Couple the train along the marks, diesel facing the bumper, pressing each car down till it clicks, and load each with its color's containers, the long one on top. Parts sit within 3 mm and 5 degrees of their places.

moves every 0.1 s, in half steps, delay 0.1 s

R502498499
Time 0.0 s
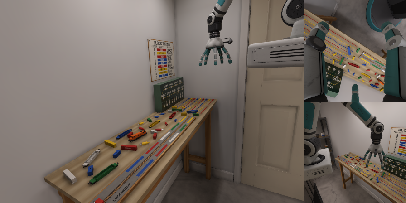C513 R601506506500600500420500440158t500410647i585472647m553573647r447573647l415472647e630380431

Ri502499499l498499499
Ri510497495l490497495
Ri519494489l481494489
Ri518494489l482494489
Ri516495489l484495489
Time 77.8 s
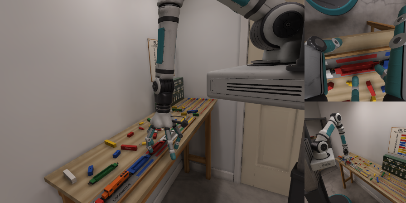C513 R506583400490599494401491505096t500444647i610464632m533545646r467545647l389464631e535422398

R503504498495500504500
R503502498497500502500l498499498
R503506498497500502500l498499498
R503508498
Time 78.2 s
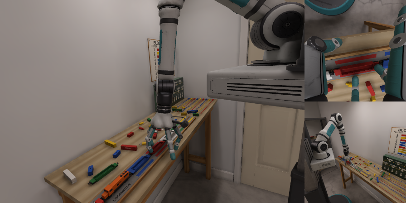C513 R505584400488599491401489505096t500444647i610464632m533545646r467545647l388464630e535423399

R504512499494500502500l501500500
R506516501494500502500l501500500
R504516502494500502500
R503518500l503499502
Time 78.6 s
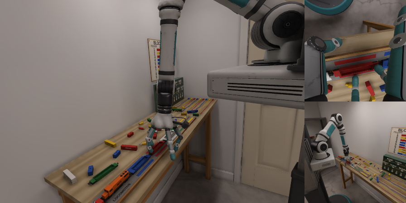C513 R505584399486599490401487506096t500444647i610464632m532545646r467545647l386464628e535423399

R503518500m501501502
hold
hold
R504514499m501502502
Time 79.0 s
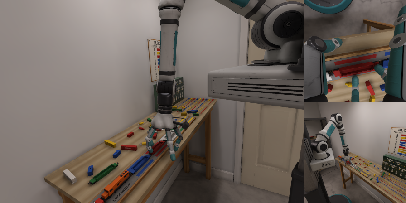C513 R505584400486599491401486505096t500444647i610464632m533545646r467545647l387463629e535423399

R504508499495500496500l503500501
R506506498498500494500l503500501
R504502499503500493500m501502502l503499501
R503496498503500493500l503500500
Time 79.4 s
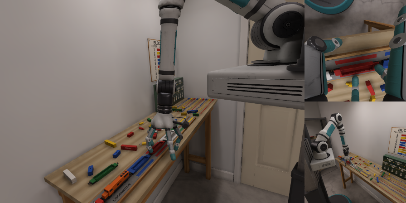C513 R506584400487599492401488505097t500444647i610464632m533546646r467545647l389464631e535423399

R503490498504500495500l501499498
R504484499l495498493
R503480498t500501500i503499497m500500499r501499500l493499495
R493480493500504497500t500505500m498497499r503496500l494499497
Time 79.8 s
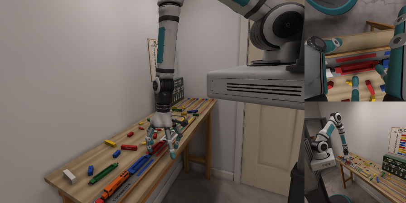C513 R505581400490599494401491505098t500444647i610464632m534547648r467545647l392464632e537420397

R478482486500508497500t500508500m496494499r505493500l497500499
R459486478500514497500t500511500m494492499r506491500
R445490471500520497500t500511500i502499498m493491499r507490500
R428494461501524494500t500512500m493490500r507490500
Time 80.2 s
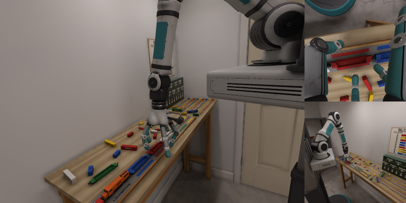C513 R500578397492600495401492510084t500451647i611464631m531542647r471540647l387463629e537419393

R412494453501528494500t500511500m493490500r507490500
R401496448501532494500t500511500m493490500r507490500
R398498448501534494500t500511500m493490500r507490500
R398500448501534494500t500511500m493490500r507491500
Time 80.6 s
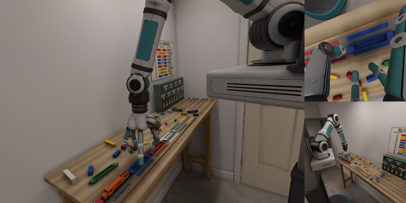C513 R482578387495600497405496529056t500465647i611464631m523531647r479528647l387463629e532424385

R401500448502532496500t500506500m493491500r504495500
R408502451502530496500t500504500m496495500r503496500
R417506456500528497500t500502499m499499499r501498499
R441512469502520499500i502499498m499498500
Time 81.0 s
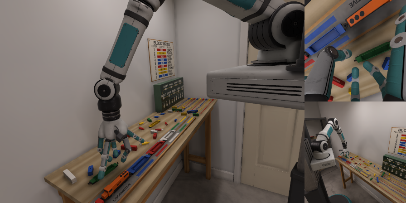C513 R461578377499600500414500551035t500475647i611464631m515521647r485520647l387463629e524434378

R471518484500510500500t500501500
R491514494m499498500
Ri501500499
hold
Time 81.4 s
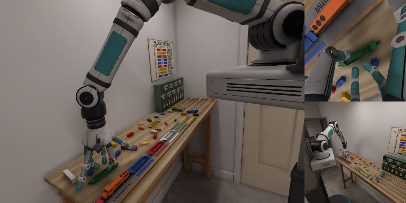C513 R452582372501600500419501559032t500476647i613463629m514520647r486519646l387463629e520442376

hold
R502508499500502500500
R502516499
R503520500
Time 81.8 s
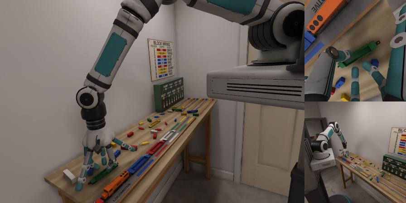C513 R452583372501600500420501560031t500477647i611464631m514519647r486519646l387463629e519443376

R503516500t500502500m499498500r501499501
R503510500t500506500m497496500r502497501
R504506499m497496500r503496500
Rt500506500m497496500r504495500
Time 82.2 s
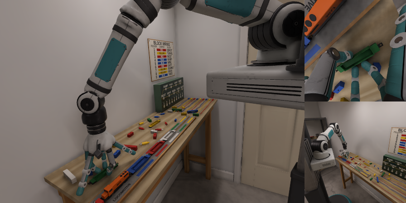C513 R452587372501600500420501560025t500481647i611464631m512517647r487517647l387463629e518446376

Rt500506500m496496500r504495500
R502498499t500503499i501500499m498498499r501498499
Rt500503498i499500501m498497498r501498498l502501502
Rt500503497i498501502l504501503
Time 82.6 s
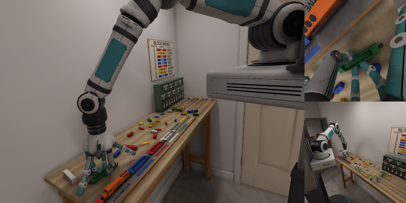C513 R452587372501600500420501560021t500482648i611464631m511516648r489516648l387463629e518446376

Ri498501502m500498498l504501504
R503494500l503501503
R503480500i498500501l505502504
R509464506l503501502
